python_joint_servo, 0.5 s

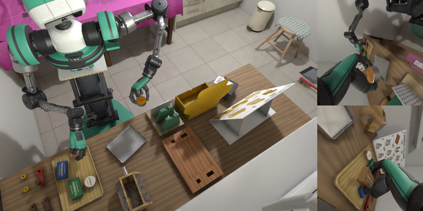R joints 25 17 -43 108 -17 -88 11, 502 -119 882, 18 -55 -82, 95 31 1, 45, tips 15 15 124, 24 76 125, 6 76 125, -10 40 57, -21 40 52. L joints 73 110 -85 137 120 -34 -98, 353 278 989, 57 -1 -82, 1 100 0, 52, tips 14 -13 124, 24 -79 125, 6 -79 126, -10 -43 56, -22 -42 51. Torso joints 298. Base. Camera 949 156 1883, -50 19 -84, 31 95 3
right.servo_j([0.435, 0.290, -0.747, 1.876, -0.301, -1.531, 0.201])
right.gripper.move(0.045)
right.move_thumb(0.015, 0.015, 0.124)
right.move_index(0.024, 0.076, 0.125)
right.move_middle(0.006, 0.076, 0.125)
right.move_ring(-0.010, 0.040, 0.057)
right.move_little(-0.021, 0.040, 0.052)
left.servo_j([1.270, 1.926, -1.482, 2.391, 2.097, -0.590, -1.702])
left.gripper.move(0.052)
left.move_thumb(0.014, -0.013, 0.124)
left.move_index(0.024, -0.079, 0.125)
left.move_middle(0.006, -0.079, 0.126)
left.move_ring(-0.010, -0.043, 0.056)
left.move_little(-0.022, -0.042, 0.051)
torso.move(0.298)
base.move(0.000, 0.000, 0.000)

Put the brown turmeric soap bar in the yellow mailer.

right.servo_j([0.481, 0.364, -0.756, 2.053, -0.068, -1.482, -0.043])
right.gripper.move(0.031)
right.move_thumb(0.015, 0.027, 0.123)
right.move_index(0.023, 0.069, 0.124)
right.move_middle(0.006, 0.071, 0.123)
right.move_ring(-0.010, 0.042, 0.056)
right.move_little(-0.021, 0.041, 0.051)
left.servo_j([1.269, 1.926, -1.483, 2.391, 2.097, -0.589, -1.703])
left.gripper.move(0.037)
left.move_thumb(0.014, -0.026, 0.123)
left.move_index(0.023, -0.074, 0.125)
left.move_middle(0.006, -0.073, 0.124)
left.move_ring(-0.011, -0.043, 0.055)
left.move_little(-0.021, -0.041, 0.052)
